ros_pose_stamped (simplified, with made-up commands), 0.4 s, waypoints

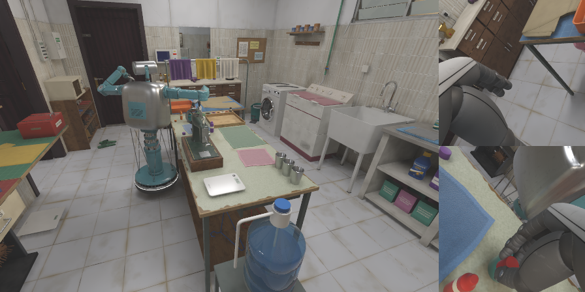R 275 -404 936, 0 1 -100, -69 72 0, 10, tips 15 35 123, 21 58 125, 3 61 125. L 391 411 1095, 0 0 -100, -100 0 0, 96, tips 15 12 123, 21 -106 124, 4 -106 125. Base. Camera -1637 -1167 1576, 86 23 -46, 27 -96 1
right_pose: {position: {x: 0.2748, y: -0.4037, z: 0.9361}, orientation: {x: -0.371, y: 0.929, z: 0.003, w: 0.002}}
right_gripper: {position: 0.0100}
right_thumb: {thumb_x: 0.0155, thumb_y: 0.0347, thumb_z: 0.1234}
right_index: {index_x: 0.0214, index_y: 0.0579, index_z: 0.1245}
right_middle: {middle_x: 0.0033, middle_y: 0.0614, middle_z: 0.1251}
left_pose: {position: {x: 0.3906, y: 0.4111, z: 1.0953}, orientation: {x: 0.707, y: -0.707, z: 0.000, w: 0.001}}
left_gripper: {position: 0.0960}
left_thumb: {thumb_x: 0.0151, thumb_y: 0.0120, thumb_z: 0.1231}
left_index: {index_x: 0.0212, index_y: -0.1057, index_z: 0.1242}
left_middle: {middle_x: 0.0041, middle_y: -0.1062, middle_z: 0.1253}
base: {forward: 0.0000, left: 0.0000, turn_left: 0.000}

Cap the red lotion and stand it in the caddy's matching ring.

right_pose: {position: {x: 0.2744, y: -0.4282, z: 0.9201}, orientation: {x: -0.372, y: 0.928, z: -0.001, w: -0.001}}
right_gripper: {position: 0.0000}
right_thumb: {thumb_x: 0.0170, thumb_y: 0.0512, thumb_z: 0.1174}
right_index: {index_x: 0.0204, index_y: 0.0484, index_z: 0.1205}
right_middle: {middle_x: 0.0043, middle_y: 0.0506, middle_z: 0.1203}
left_pose: {position: {x: 0.3906, y: 0.4112, z: 1.0953}, orientation: {x: 0.707, y: -0.707, z: -0.001, w: 0.001}}
base: {forward: -0.0001, left: 0.0000, turn_left: 0.000}
